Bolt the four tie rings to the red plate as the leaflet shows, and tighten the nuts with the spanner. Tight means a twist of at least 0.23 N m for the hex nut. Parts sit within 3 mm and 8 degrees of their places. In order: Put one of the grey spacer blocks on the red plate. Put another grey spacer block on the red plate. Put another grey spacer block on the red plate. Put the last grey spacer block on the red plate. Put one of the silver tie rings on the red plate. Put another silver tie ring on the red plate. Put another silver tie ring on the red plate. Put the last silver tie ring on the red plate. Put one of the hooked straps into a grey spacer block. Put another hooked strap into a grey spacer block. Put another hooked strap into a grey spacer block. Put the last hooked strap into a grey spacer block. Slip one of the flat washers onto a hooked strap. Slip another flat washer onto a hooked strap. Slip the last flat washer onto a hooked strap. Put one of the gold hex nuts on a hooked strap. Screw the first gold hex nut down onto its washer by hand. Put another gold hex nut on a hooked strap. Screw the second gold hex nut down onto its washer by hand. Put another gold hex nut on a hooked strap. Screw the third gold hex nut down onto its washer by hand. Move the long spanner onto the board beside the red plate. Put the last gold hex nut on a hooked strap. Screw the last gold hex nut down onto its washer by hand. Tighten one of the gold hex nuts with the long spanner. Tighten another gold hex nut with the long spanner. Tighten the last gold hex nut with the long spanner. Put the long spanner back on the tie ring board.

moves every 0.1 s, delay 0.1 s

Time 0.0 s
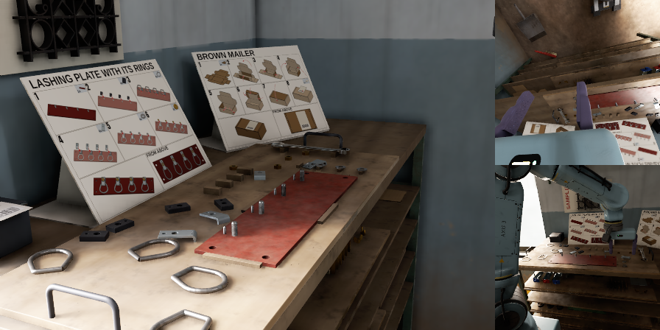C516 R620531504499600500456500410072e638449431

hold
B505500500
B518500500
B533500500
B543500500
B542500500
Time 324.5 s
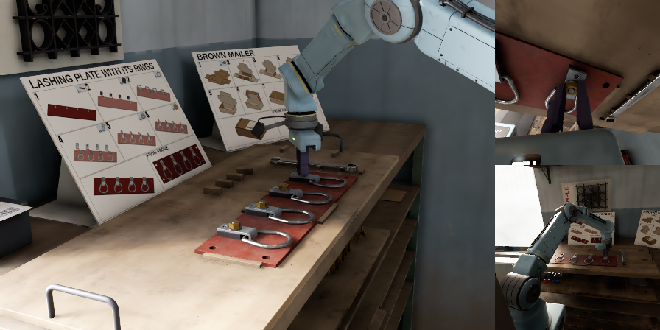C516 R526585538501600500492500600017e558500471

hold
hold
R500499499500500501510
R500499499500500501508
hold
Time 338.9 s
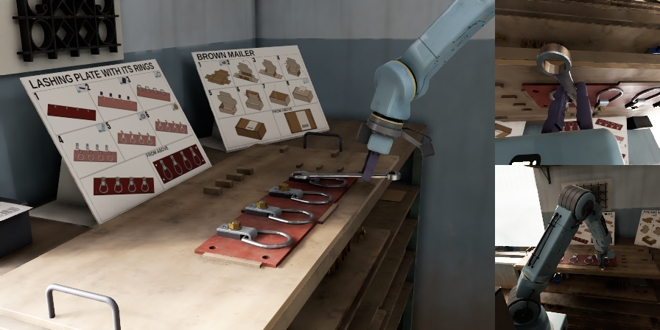C516 R556582515471596504485500401016e619483471

Re504512490
Re503512491
R500500500e503510492
Re503509494
Re502507496
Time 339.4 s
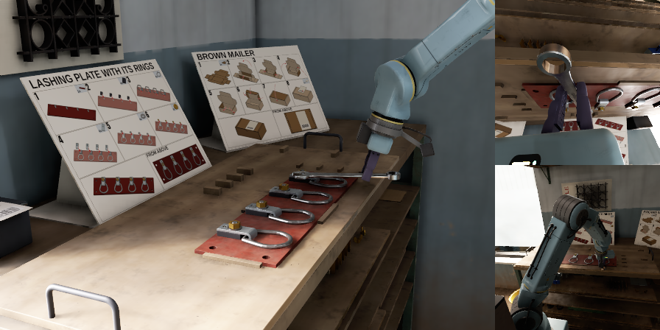C516 R556582515471596504485500401016e620489466

hold
R500501500e501503498
hold
R500500500
hold
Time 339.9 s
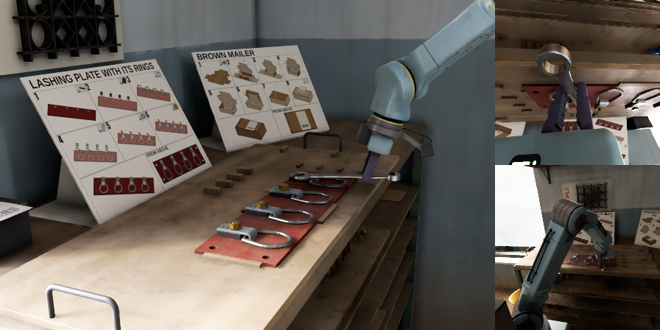C516 R556583515471596504485500401016e621490465

hold
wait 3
R500502493
R501503485500501501500
R500503482
R499503483501501500500
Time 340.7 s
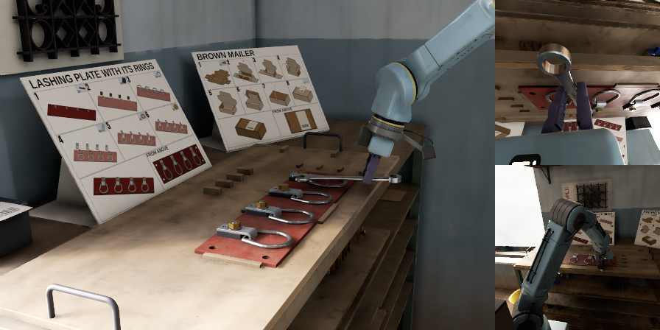C516 R556584511470595504484500401016e621488463

R496503486
R494501489
R493501494
R491500496
R492500499
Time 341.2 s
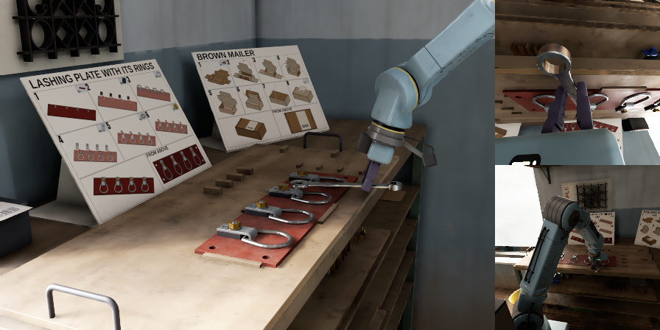C516 R553585505471595505483500401016e618488460

R493499499
R496499500500500501500
hold
hold
hold
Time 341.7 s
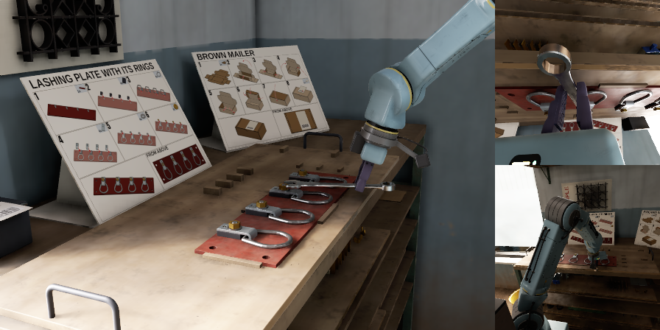C516 R551585505470595505483500401016e617488461

R498501500
R496501500
R494500500
R494500499500501500500
R494500494500505500500
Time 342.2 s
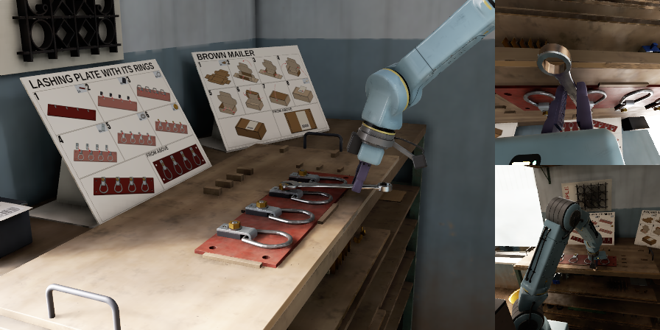C516 R548585505470595505483500401016e615488461

R495500490500510500500
R495499485500514500500
R493499481500517501500
R490499479501519501500
R488499479500520500500
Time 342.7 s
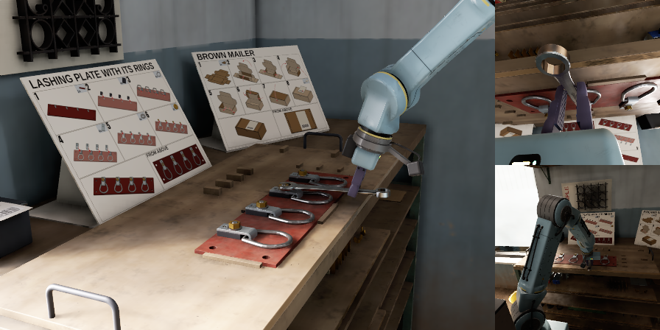C516 R545585496473595513457500410016e609485452

R487499480500519500500
R486500482500518501500
R487500485500516501500
R488500489500512501500
R491500493500508500500
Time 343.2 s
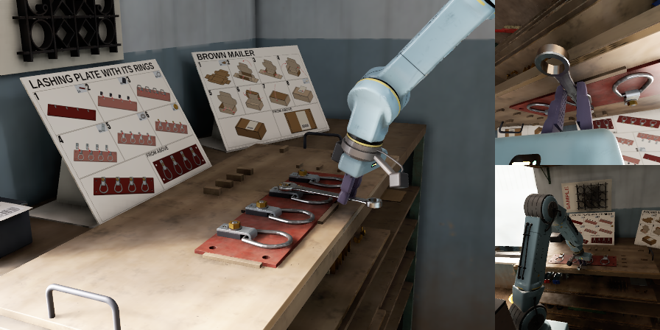C516 R540585488478595521432500427016e602483443

R494500496500505500500
R496500498
hold
R497500500
hold
R498500501
R501500504500496501500
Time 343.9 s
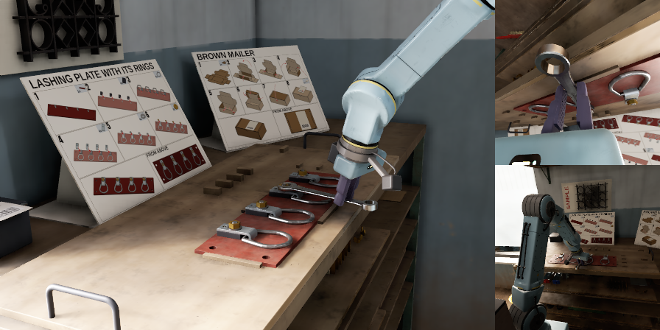C516 R538585487479595521429500430016e600483442

R504500507500492501500
R506500505500494500500
R508500499
R509499496
R511499496
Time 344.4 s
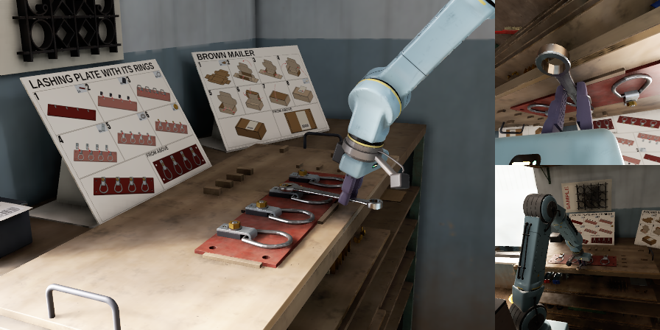C516 R542585488478595520434500425016e603483442

R512499495
R512498495500499500500
R507494498500492500500
R502490502500484500500
R498493506500476500500
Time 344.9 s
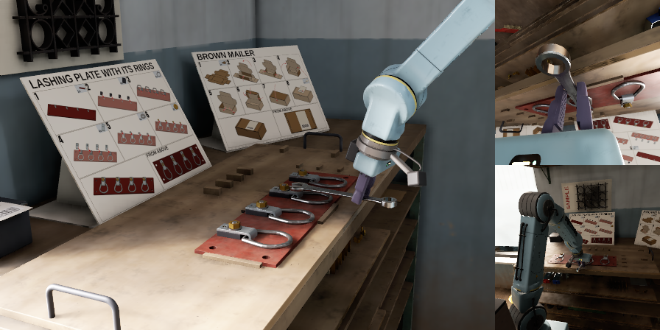C516 R546583486476596517444500417016e608481441

R495499508500470501500
R494502509500473501500
R494502507500480500500
R496501504500488500500
hold
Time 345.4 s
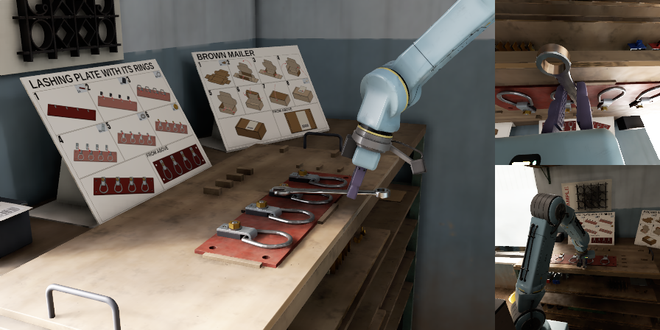C516 R544583490471596505482500402016e611484451

R500499500
hold
hold
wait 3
R501501493
R503502485
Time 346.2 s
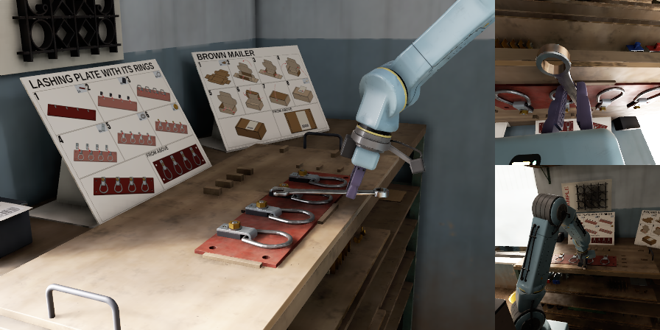C516 R544583489471595505482500402016e611484450

R503502482
R501502483499500500500
R497501486
R494501489
R493500493
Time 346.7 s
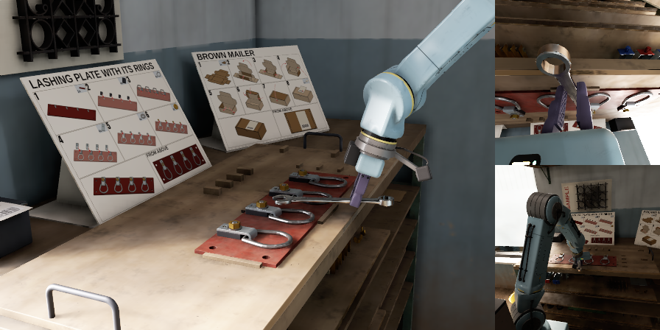C516 R543584481471596504482499402016e611483446

R492500497
R492500499e497502505
R493500500e498502505
R496499500
hold
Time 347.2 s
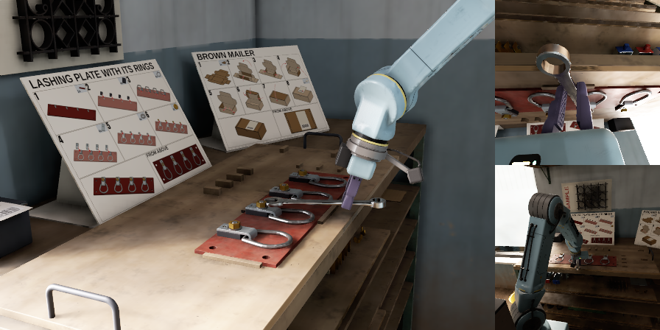C516 R539584480471596504482499402016e609483448

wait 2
R497500500
R495501500
R493501500
R491501499500500500500
R491500494500504501500
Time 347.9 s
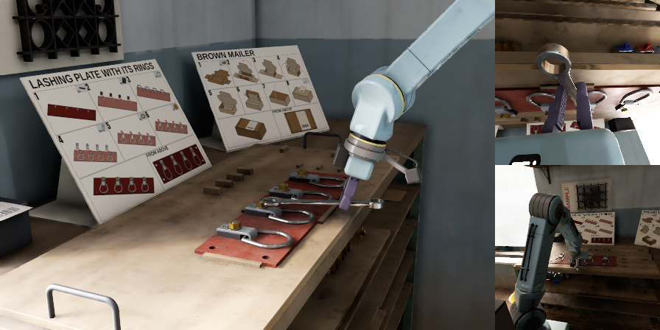C516 R539585480471596504482499402016e608484448

R490500489501509501500
R488499484501513501500
R486499481500516502500
R483499480501518502500
R482499480501519502500
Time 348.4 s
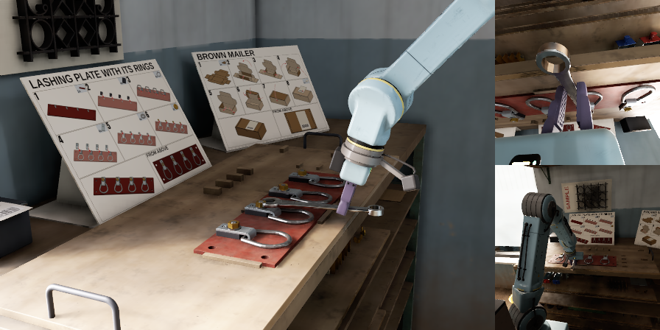C516 R536585472474596511459499409016e603482439

R480499482501519502500
R480499485501517502500
R481499489501514502500
R484499494501511502500
R486499498501508502500
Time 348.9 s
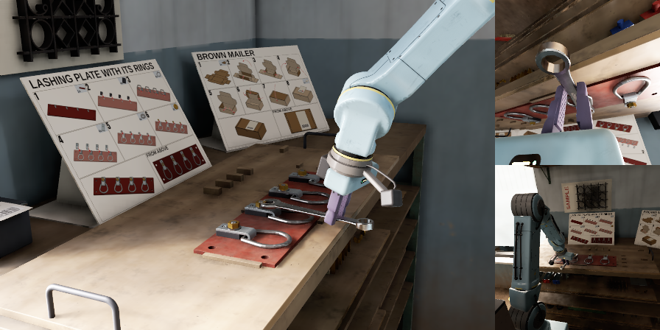C516 R530585462479596518432500427016e597482431

R489500501501504502500
hold
R493500505502500502500
hold
hold
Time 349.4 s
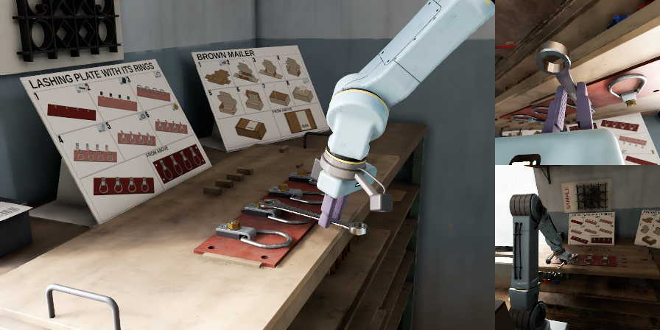C516 R528585460481596520428500431016e595482430

R490499503501504502500
R486499499501508502500
R484499498502509502500
R485499500502509502500
R487499502501506502500
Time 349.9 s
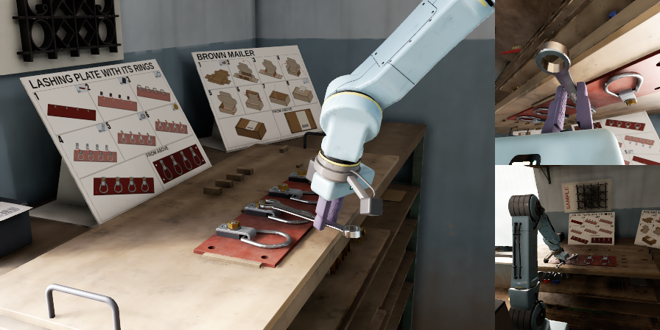C516 R525585457483596522420500440016e592483428

R490499504501504502500
R492500506
hold
hold
R498499510502496502500
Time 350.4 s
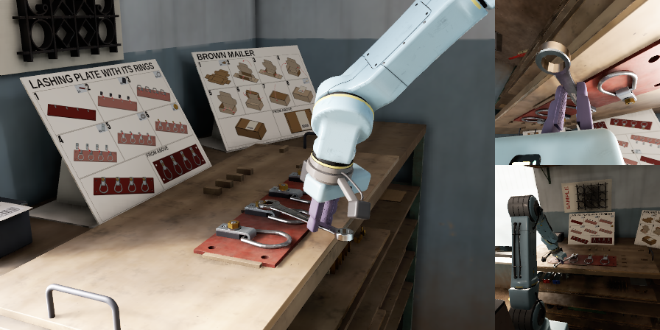C516 R523585456484596523417499445016e591483428

R501499512502493502500
R502499510502494502500
R502499505
R504499501501500501500
R507499497
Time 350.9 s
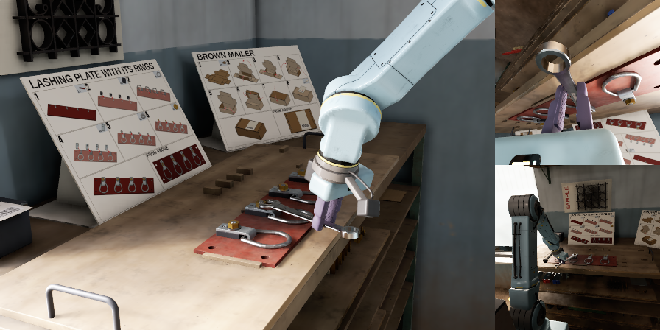C516 R525585458481596522421499438016e594482428

R511499494
R512498493501499500500
R511493502500495500500
R512490513500490500500
R514493525500485500500
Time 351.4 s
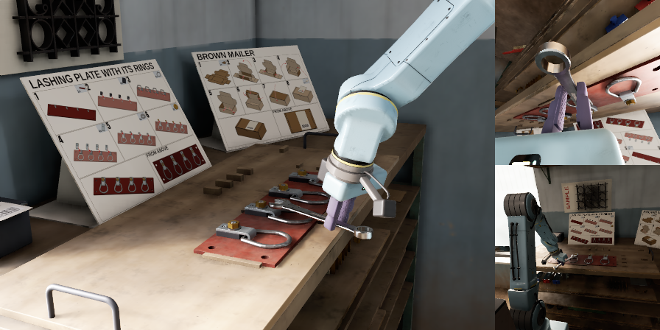C516 R531583457480596522424499435016e600480427

R517497530500481500500
R517500534500481500500
R516500535500480500500
R514500535500480500500
R513501537500479500500
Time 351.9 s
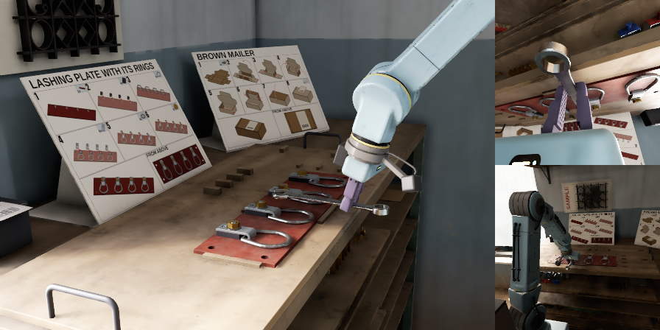C516 R540582474474596513451499413016e606480436

R512500540501478500500
R509500534501482500500
R506500524500487501500e507506523
R502500513500493501500e505504515
hold
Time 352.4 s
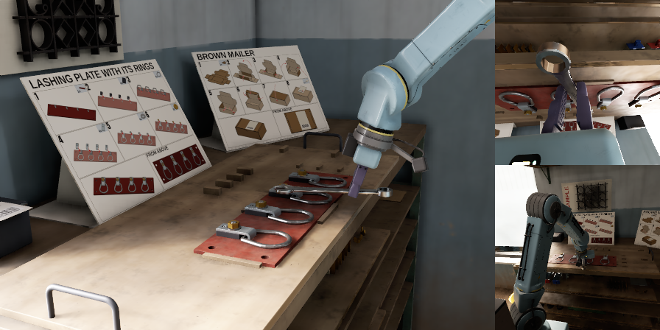C516 R545582491471596505481499402016e610483449

hold
R501500499500499500500
R501500500
hold
hold
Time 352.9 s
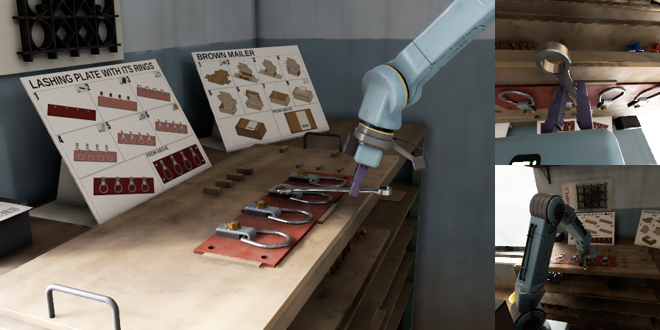C516 R545582491471596504482499402016e610483449

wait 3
R499501492501501500500
R498502485501502500500
R498502481501503500500
R499503481500504500500
R497502481500504501500
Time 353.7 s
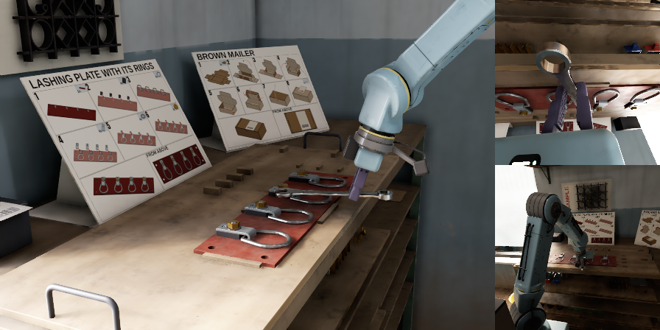C516 R544583485471596506479500402016e609482444

R496502482501503501500
R495502486501502500500
R493501489
R492500494
R491500497
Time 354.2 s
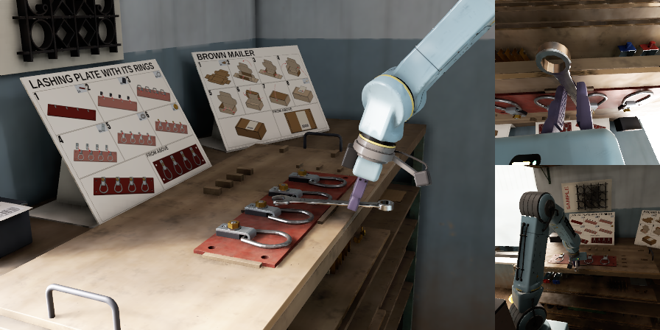C516 R541584477471595508474501403016e607481441

R491500499
R493499500
R496499500
R498500500
hold
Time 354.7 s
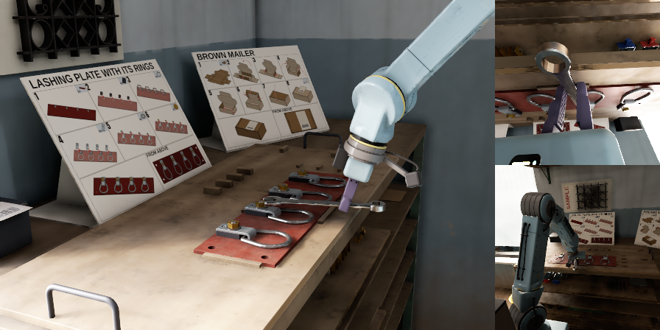C516 R538584477471595508474501404016e605482442

hold
R498500500
R495501500
R494501501
R494500500
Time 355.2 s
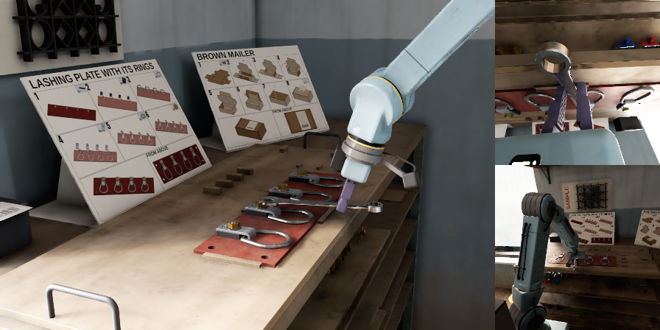C516 R536585477471596508474501403016e604483443

R494499495500505501500
R494500490500510500500
R493500485500514500500
R491500482500517500500
R488499480500520500500
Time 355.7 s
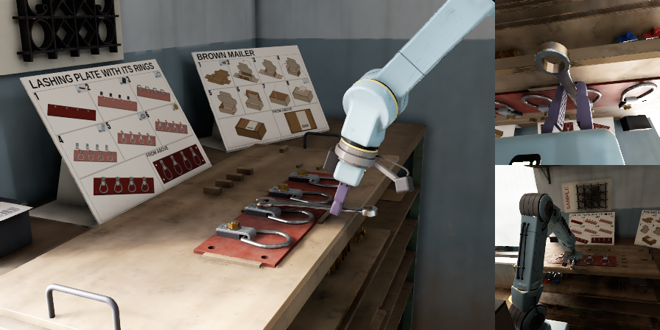C516 R534585473473595512462500407016e601482439

R487500480500520501500
R485500482500519501500
R485500484500519501500
R486500487500516501500
R488500490500512501500
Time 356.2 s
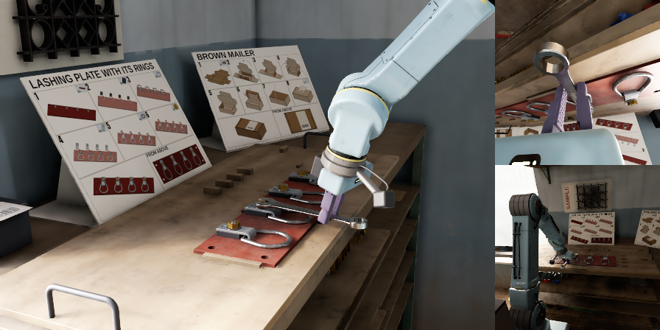C516 R527585463479595521430501429016e593482428

R490500494500508501500
R493500496500505500500
R495500499500503500500
hold
hold
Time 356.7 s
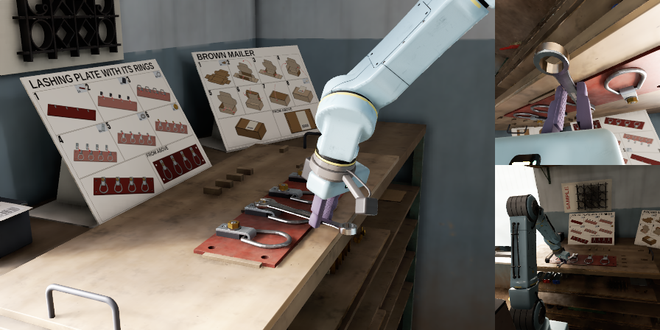C516 R524585460482595523423501437016e591483426

R501500504500496501500
R505500506500492501500
R507500505
R507500499500498500500
R509499496
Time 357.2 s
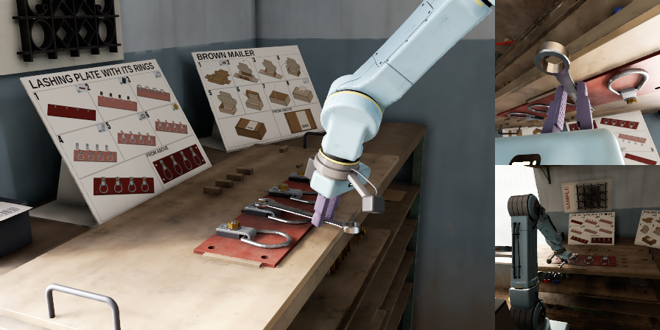C516 R526585462479595522428500431016e594482428

R511499495
R512499494
R511498494
R509494498501493500500
R506491505500485500500
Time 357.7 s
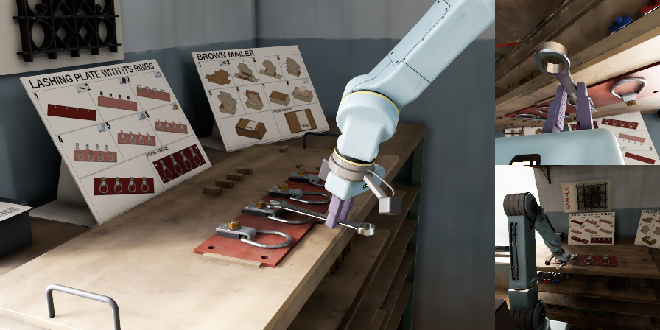C516 R532584459479595522429500430016e599480426

R503493511500479500500
R502498514500475500500
R501501515500474500500
R498501517500473500500
R495502517500472500500
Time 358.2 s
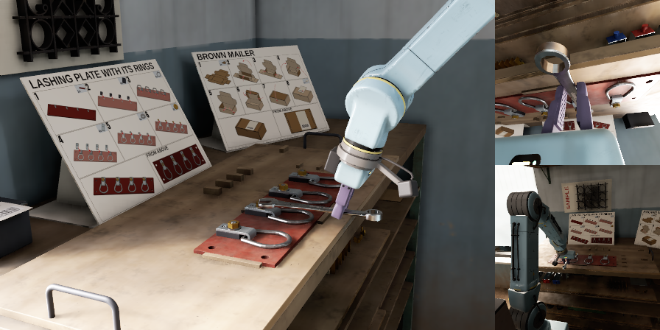C516 R533582465472595511464500407016e602481434

R494501516500475501500
R494501513500481501500
R495500508500489500500
R497500504500495500500
hold
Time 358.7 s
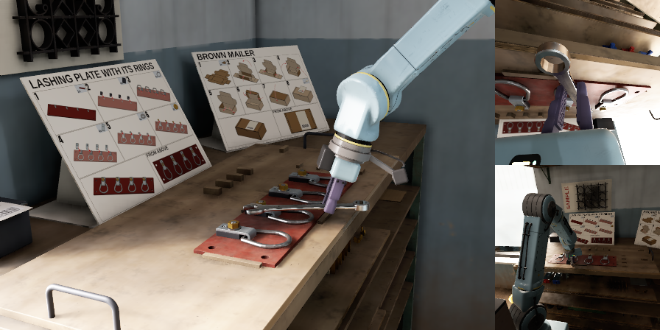C516 R530583472470595501499500400016e602483443

hold
hold
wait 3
R502501492
R504502485500501500500
R503502482
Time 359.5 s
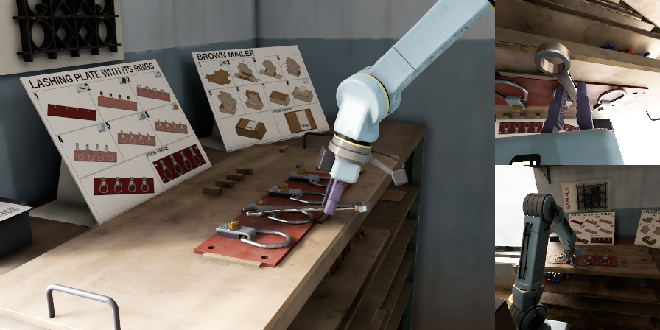C516 R531584469470595501498500400016e602483441

R502501483500501499500
R499501485
R495501488
R493501492
R492500496
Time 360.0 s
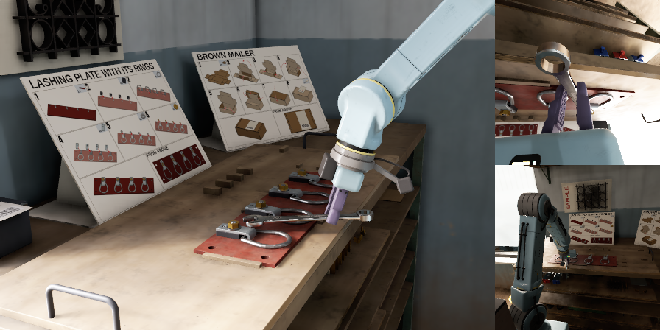C516 R530584462471596501498500400016e601482438

R492499498
R493499498
hold
R499500500
hold
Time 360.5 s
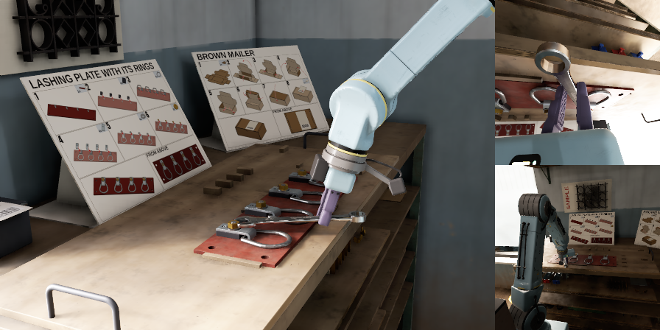C516 R527584461471596501498500400016e599483438

hold
R497500500
R495500499
R494500499
R494500498500501501500
R495500494500506501500
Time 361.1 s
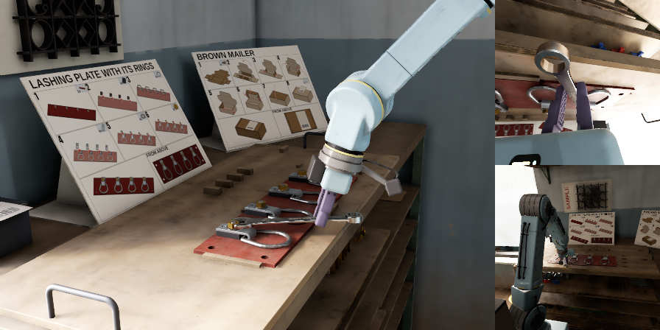C516 R525585461471596501498500400016e598483439

R497500489500511500500
R497499485500515500500
R496499481500517500500
R494499478500519501500
R492500477500521501500
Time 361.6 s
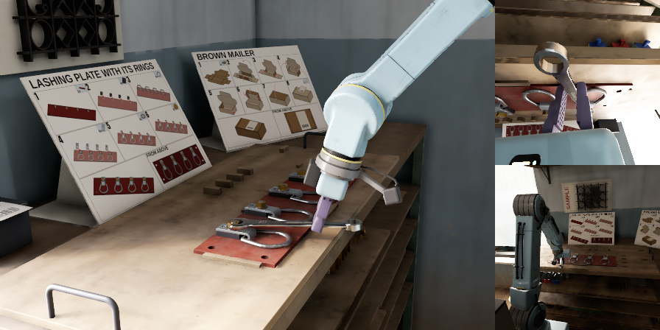C516 R523585453473596508474500403016e595482430

R490499479500521501500
R489499481500519501500
R489500484500516501500
R490500488500512501500
R492499492499508500500
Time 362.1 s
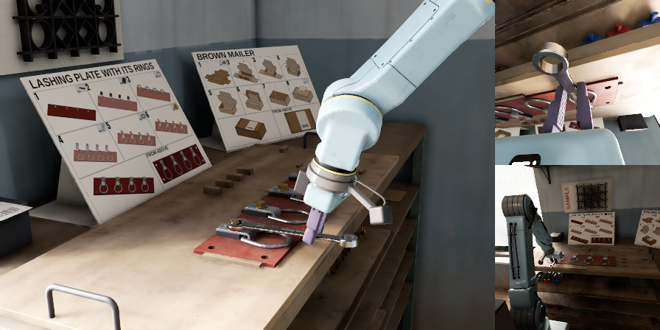C516 R519585443476596517444501417016e590483421

R494499495499505500500
R496500498500503501500
hold
hold
R500500504500496501500
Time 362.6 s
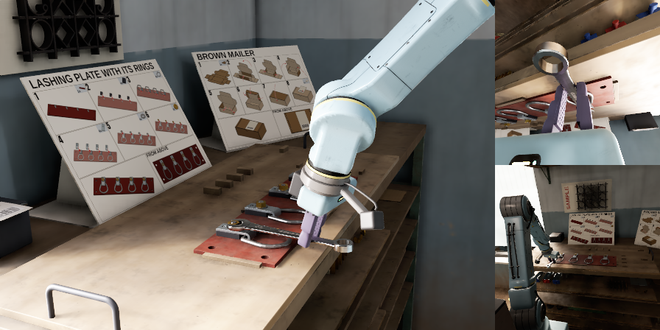C516 R517585441477596518439500421016e590483420

R503500507500493501500
R505500506500494501500
R508499501
R510499498
R512499498
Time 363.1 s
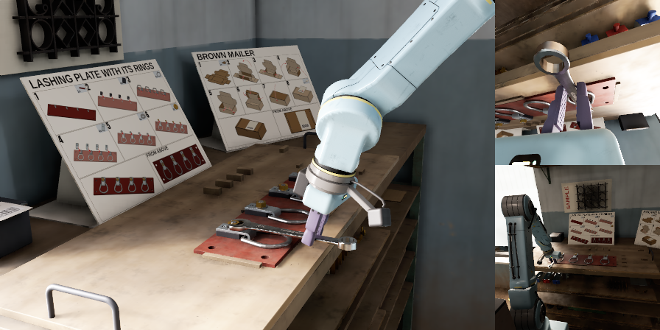C516 R520585443475596515446499416016e593482422

R513499497
R512499497
R507499498
hold
hold
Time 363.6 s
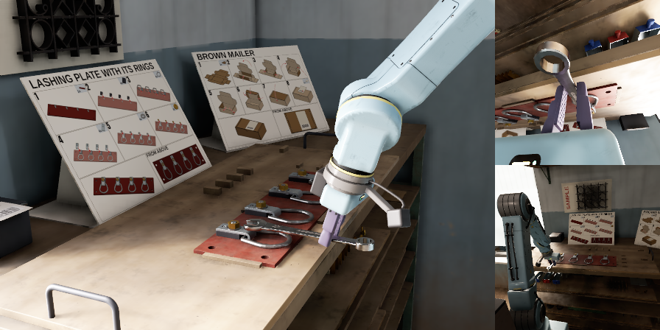C516 R525584442475596516445500416016e596480420

hold
R500498500
R500493500e501494502
R500485500e500486503
R500479500e500480501
R500474499e503478499
